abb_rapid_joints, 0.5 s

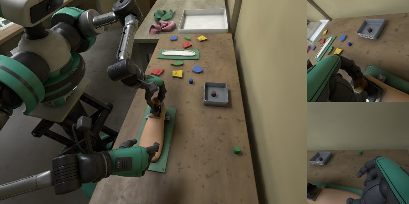R joints -2 76 13 116 -73 44 -150, 489 -250 144, 1 77 -64, 100 -1 0, 33, tips 15 14 124, 15 79 126, 6 44 74, -10 40 66, -21 40 59. L joints 114 0 -102 84 84 -109 139, 476 -45 116, -2 -1 -100, -50 -87 2, 30, tips 15 -23 124, 24 -68 126, 6 -69 125, -10 -40 66, -21 -40 59. Torso joints 221. Base. Camera 625 -513 595, -23 68 -70, 97 22 -11
T_ROB_R: MoveAbsJ [-2.1,76.2,13.1,116.2,-73.4,43.9,-149.6], vmax, fine, tool0;
T_ROB_R: g_MoveTo 32.6;
T_ROB_R: Set_thumb [15.1,13.7,124.5];
T_ROB_R: Set_index [15.0,79.2,125.5];
T_ROB_R: Set_middle [6.1,43.5,74.2];
T_ROB_R: Set_ring [-9.7,40.3,65.8];
T_ROB_R: Set_little [-21.1,39.6,59.3];
T_ROB_L: MoveAbsJ [114.2,0.0,-101.6,84.3,84.3,-108.7,139.4], vmax, fine, tool0;
T_ROB_L: g_MoveTo 30.2;
T_ROB_L: Set_thumb [15.5,-23.3,124.2];
T_ROB_L: Set_index [23.7,-68.1,125.6];
T_ROB_L: Set_middle [6.1,-68.9,125.4];
T_ROB_L: Set_ring [-9.9,-40.1,65.8];
T_ROB_L: Set_little [-21.1,-39.6,59.2];
Set_torso [221.3];
Set_base [0.0,0.0,0.0];

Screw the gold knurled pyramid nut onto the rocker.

T_ROB_R: MoveAbsJ [-2.2,76.1,13.1,116.2,-73.4,43.9,-149.7], vmax, fine, tool0;
T_ROB_R: g_MoveTo 32.9;
T_ROB_R: Set_thumb [15.2,13.3,124.4];
T_ROB_R: Set_middle [6.2,43.7,73.9];
T_ROB_R: Set_ring [-9.7,40.2,65.4];
T_ROB_R: Set_little [-20.8,39.6,59.4];
T_ROB_L: MoveAbsJ [111.5,-2.9,-100.0,77.8,86.9,-114.0,146.7], vmax, fine, tool0;
T_ROB_L: g_MoveTo 10.2;
T_ROB_L: Set_thumb [15.4,-29.6,123.4];
T_ROB_L: Set_index [23.0,-60.7,124.7];
T_ROB_L: Set_middle [6.2,-63.5,124.9];
T_ROB_L: Set_ring [-10.0,-39.6,65.2];
T_ROB_L: Set_little [-20.8,-39.6,59.2];
Set_base [0.0,-0.1,0.0];
